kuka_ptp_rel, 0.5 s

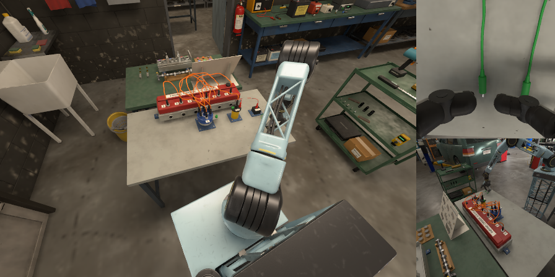R joints 49 60 -8 87 6 33 40, 474 -614 48, -6 -4 -100, -12 -99 5, 19, tips 0 -22 158, 30 124 157, 0 20 160, -30 124 157. Torso joints 632. Base. Camera 6 170 974, 53 -27 -81, -45 -89 0

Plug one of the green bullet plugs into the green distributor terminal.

PTP_REL {A1 0.12, A2 3.49, A3 0.62, A4 -1.84, A5 -0.60, A6 -1.73, A7 -1.98}
GRIP(19.1)
